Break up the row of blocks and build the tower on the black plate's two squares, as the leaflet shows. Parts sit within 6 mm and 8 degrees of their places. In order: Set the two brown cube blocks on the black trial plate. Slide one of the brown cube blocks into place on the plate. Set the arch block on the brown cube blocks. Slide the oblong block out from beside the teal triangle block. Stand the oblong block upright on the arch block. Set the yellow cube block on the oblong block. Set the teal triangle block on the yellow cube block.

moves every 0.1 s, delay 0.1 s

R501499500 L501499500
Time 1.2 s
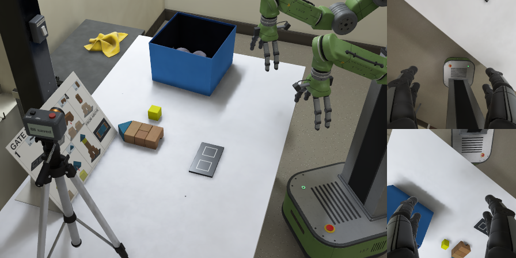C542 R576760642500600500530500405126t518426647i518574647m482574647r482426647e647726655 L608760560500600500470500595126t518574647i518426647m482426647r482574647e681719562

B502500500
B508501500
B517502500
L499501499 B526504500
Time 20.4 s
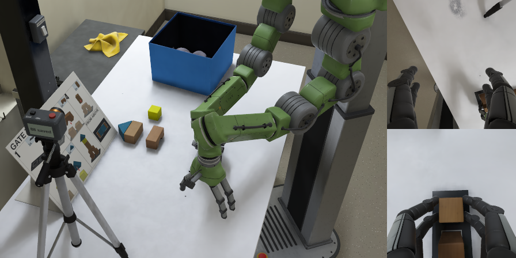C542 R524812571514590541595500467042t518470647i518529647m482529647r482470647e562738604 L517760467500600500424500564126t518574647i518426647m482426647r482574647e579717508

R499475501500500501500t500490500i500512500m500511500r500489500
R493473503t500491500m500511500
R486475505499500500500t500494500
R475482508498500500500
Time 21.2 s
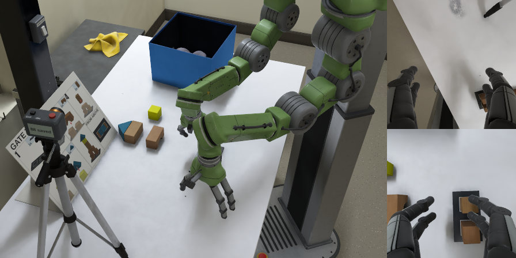C542 R507799576513592536595500467065t518459647i518540647m482541647r482459647e556734604 L517760467500600500424500564126t518574647i518426647m482426647r482574647e579717508

R449504516495499502500
R450504516494499503500
R451504516493500504500
R457503514493500504500
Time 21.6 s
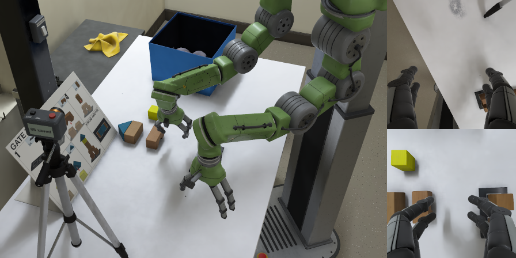C542 R488801582511595530595499468065t518459647i518540647m482541647r482459647e547733603 L517760467500600500424500564126t518574647i518426647m482426647r482574647e579717508

R465502512493499504500
R475501509495499503500
R484500506496500502500
R492500503
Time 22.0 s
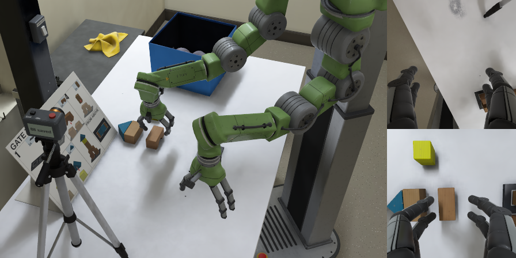C542 R473802586508597522595500468065t518459647i518540647m482541647r482459647e539732603 L517760467500600500424500564126t518574647i518426647m482426647r482574647e579717508

hold
hold
hold
R501503500500499501500t500505500i500495500m500495500r500505500
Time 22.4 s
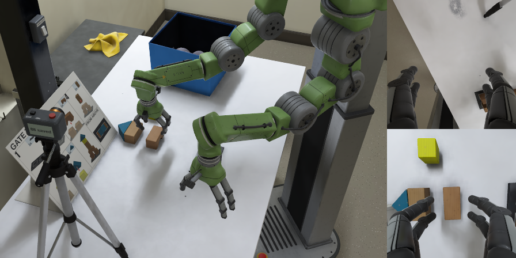C542 R471802587507598520595500468065t518459647i518540647m482541647r482459647e537732604 L517760467500600500424500564126t518574647i518426647m482426647r482574647e579717508

R501507500
R502512500t500505500i500495500m500495500
R502516500t500505500i500495500m500495500r500505500
R501519501t500505500i500495500m500495500r500505500
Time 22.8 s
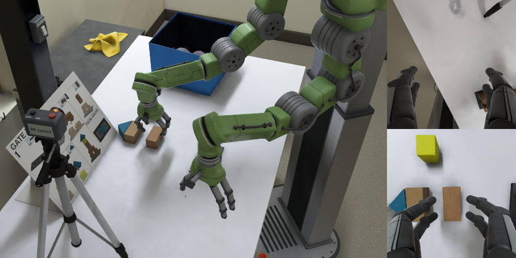C542 R471805587506598520595500468056t518464647i518536647m482537647r482463647e538733604 L517760467500600500424500564126t518574647i518426647m482426647r482574647e579717508

R501518501t500505500i500495500m500495500r500505500
R501513501t500505500i500495500m500495500r500505500
R501509501499499500500t500505500i500495500m500495500r500506500
Rt500505500i500495500m500494500r500506500
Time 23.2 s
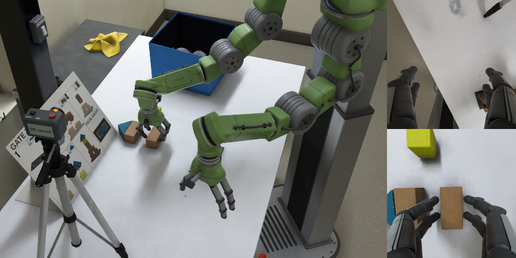C542 R471812587507598520595500468045t518470647i518531647m482532647r482469647e537734603 L517760467500600500424500564126t518574647i518426647m482426647r482574647e579717508

Rt500505500i500494500m500494500r500506500
R501499500500500501500t500501500i500499500m500499500r500501500
Rt500505499i500492498m500493498r500508498
Rt500509497i500486496m500486496r500514496
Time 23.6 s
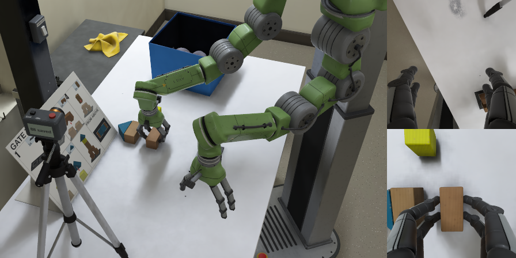C542 R471813587506598520595500469040t518473647i518529647m482529647r482472647e537734603 L517760467500600500424500564126t518574647i518426647m482426647r482574647e579717508

Rt500513496i500482494m500482494r500519494
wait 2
R502495500
R504489499
R510483496
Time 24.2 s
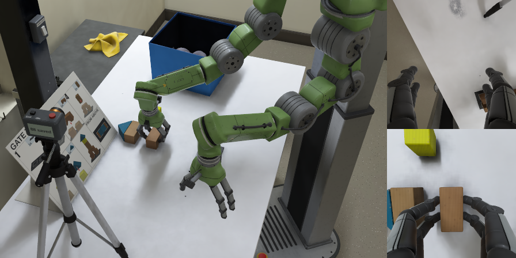C542 R471813587506598520595501469037t518474647i518527646m482527646r482473647e537734603 L517760467500600500424500564126t518574647i518426647m482426647r482574647e579717508

R518479493
R529477487
R537476483
R544477480
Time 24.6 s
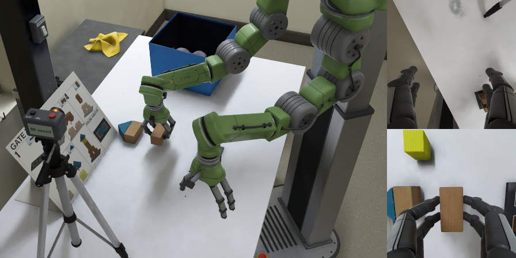C542 R480804583505598519595501469037t518474647i518527646m482527646r482473647e547735605 L517760467500600500424500564126t518574647i518426647m482426647r482574647e579717508

R548480478
R550485476
R550490476
R550494476
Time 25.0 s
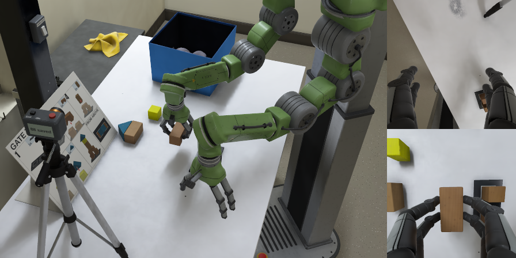C542 R496797574505598520595502469037t518474647i518527646m482527646r482473647e557736607 L517760467500600500424500564126t518574647i518426647m482426647r482574647e579717508

R548498478500501499500
R541501481
R532503486
R520504491
